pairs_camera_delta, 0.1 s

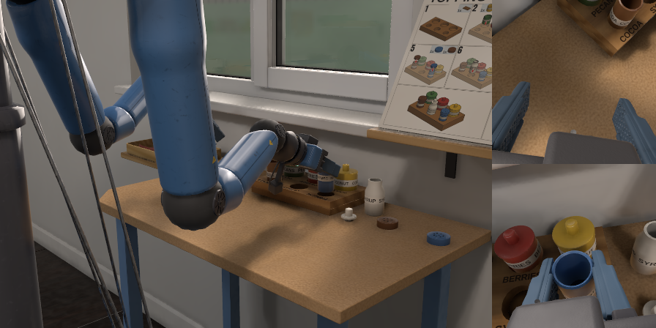R 187 10 1351, 65 29 71, 69 17 -70, 37. L -85 -65 1559, 62 78 8, -19 25 -95, 88. Base. Camera 447, -1 -97 -25

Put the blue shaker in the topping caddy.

R: position x=+0 y=+3 z=+1 grip=-5 | L: position x=+0 y=+0 z=+0 | base forward=+0 left=+0 turn_left=+0.0
